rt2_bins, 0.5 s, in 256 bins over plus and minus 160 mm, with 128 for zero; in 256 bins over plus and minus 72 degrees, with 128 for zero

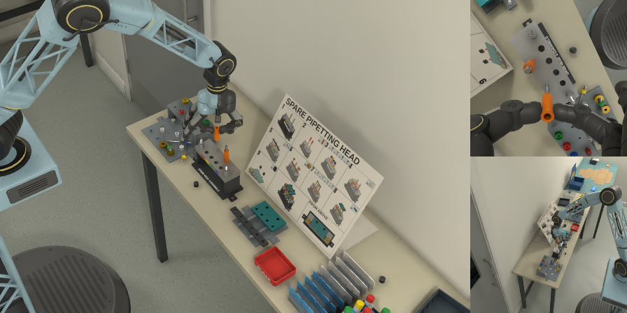R 649 -186 172, -2 2 -100, -83 56 3, 10, tips 0 -19 157, 30 98 175, 0 14 160, -30 94 176. Base. Camera -86 -1351 1509, 39 57 -72, 82 -57 0

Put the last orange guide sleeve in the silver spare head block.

0 128 128 91 129 128 128 255 128 128 128 128 128 128 128 128 128 128 128 128 128 128 128
